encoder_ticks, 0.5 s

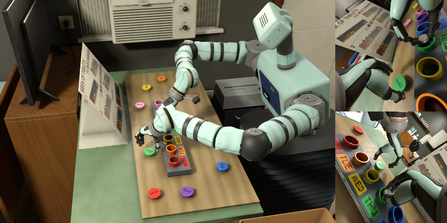R joints 103 37 -69 98 89 -97 99, 571 30 70, -2 -1 -100, 97 26 -2, 14, tips 14 26 104, 18 52 105, 4 53 105. L joints 101 59 -79 85 110 -57 19, 650 120 48, 0 0 -100, -71 71 0, 58, tips 13 -4 104, 18 -74 105, 4 -75 105. Torso joints 135. Base. Camera 734 1069 871, -13 -81 -57, -99 17 -1
3225,2474,1263,3162,3062,947,3172,14,14,26,104,18,52,105,4,53,105,3197,2719,1151,3020,3295,1401,2267,58,13,-4,104,18,-74,105,4,-75,105,135,0,0,2048

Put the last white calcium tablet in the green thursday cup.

3216,2477,1262,3168,3047,955,3173,0,15,32,102,18,49,104,4,51,105,3197,2719,1151,3020,3295,1401,2267,58,13,-4,104,18,-74,105,4,-75,105,135,0,0,2048
